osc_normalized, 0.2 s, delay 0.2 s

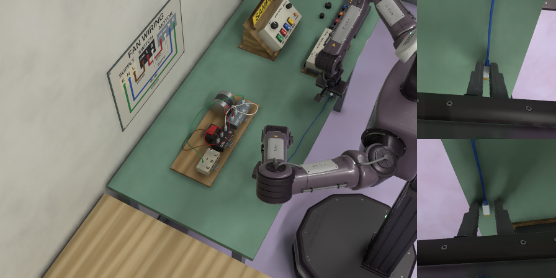R 325 -278 15, -3 -34 -94, 100 -9 0, 22. L 360 251 32, 0 17 -99, -100 1 0, 8. Base. Camera 88 1097 1667, 28 -48 -83, -88 -48 -2

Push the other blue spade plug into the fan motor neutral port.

[0.000, 0.000, 0.000, 0.000, 0.000, 0.000, 1.00, 0.000, 0.000, 0.000, 0.000, 0.000, 0.000, 0.99, 0.000, 0.000, 0.000]
